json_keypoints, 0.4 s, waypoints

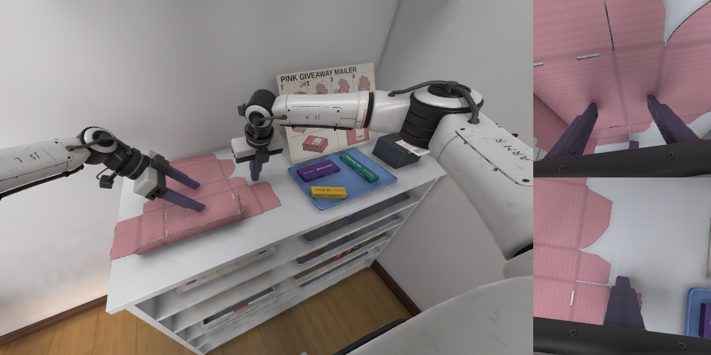R 600 -174 27, 28 0 -96, 0 -100 0, 0. L 591 11 18, 0 -58 -81, 100 0 0, 84. Base. Head -22 42. Camera 145 -31 447, 69 -28 -67, -37 -93 0
{"right": {"points": [566.5, -173.9, 142.2, 600.3, -163.5, 27.1, 600.4, -183.5, 27.1]}, "left": {"points": [590.0, 81.2, 115.6, 642.3, 11.2, 18.5, 538.8, 10.9, 18.1]}, "base": [0.0, 0.0, 0.000], "head": [-0.384, 0.734]}

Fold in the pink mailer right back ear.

{"right": {"points": [587.8, -165.2, 127.3, 623.1, -155.2, 12.6, 623.1, -175.2, 12.7]}, "left": {"points": [588.7, 79.6, 102.3, 642.1, 10.8, 4.8, 538.5, 10.8, 3.1]}, "base": [0.1, 0.0, 0.000]}
